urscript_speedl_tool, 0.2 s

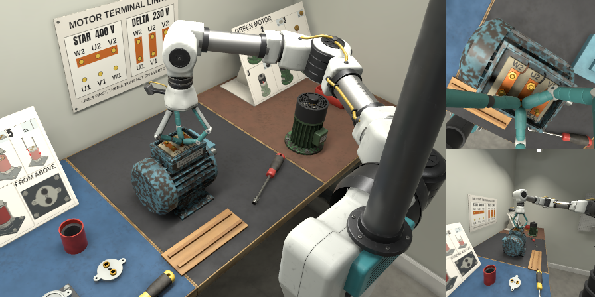R -74 759 890, 0 100 0, 70 0 71, 4, tips 0 -7 166, 7 5 167, -8 5 167. Base. Camera 947, 3 65 76, 100 -5 0

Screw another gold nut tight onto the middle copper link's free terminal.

speedl(in_tool([-0.002, 0.000, 0.000, 0.00, -0.01, 2.21]), a=5)
rq_move(255)
set_thumb([0.000, 0.000, 0.000])
set_index([0.000, 0.000, 0.000])
set_middle([0.000, 0.000, 0.000])
set_base([0.000, 0.000, 0.00])
